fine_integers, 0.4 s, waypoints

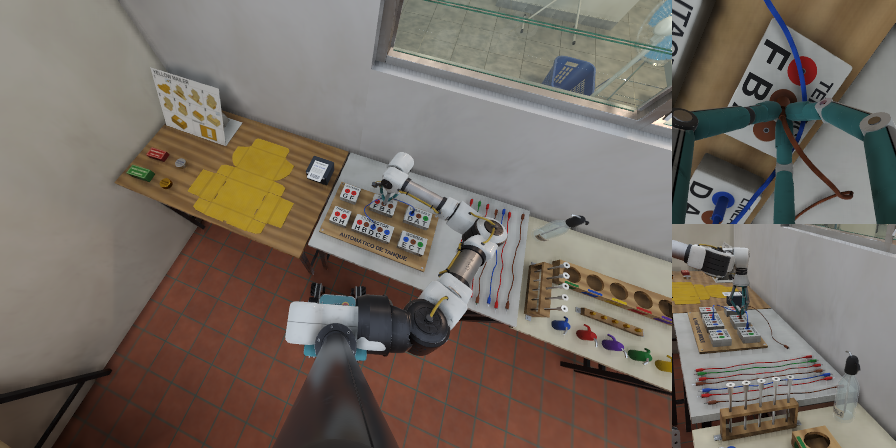R 578 -202 83, 0 0 -100, 95 -30 0, 3, tips 0 -9 200, 6 4 200, -6 4 200. Base. Camera 42 -2 1107, 36 3 -93, 8 -100 0
57803,-20190,8291,25357,18524,49,328,0,-933,19979,597,448,20048,-617,394,19992,0,0,0

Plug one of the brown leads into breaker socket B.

57593,-20208,8203,25359,18537,-19,882,0,-1218,19883,911,660,19969,-930,596,19902,18,-3,1
